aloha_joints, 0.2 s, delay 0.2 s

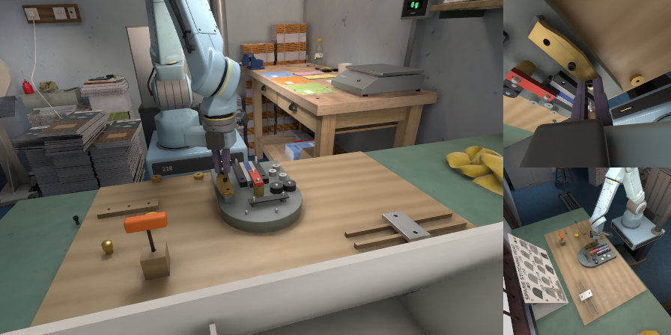R joints -4 27 13 123 -20 37 43, 462 103 77, 0 1 -100, -47 -88 -1, 8. Torso joints 506. Camera 1021 46 349, -88 19 -44, 23 97 -4
[-0.070, 0.463, 0.221, 2.138, -0.341, 0.643, 0.748, 0.12, 0.506]

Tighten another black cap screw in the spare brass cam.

[-0.281, 0.458, -0.049, 2.134, -0.126, 0.641, 1.461, 0.00, 0.506]
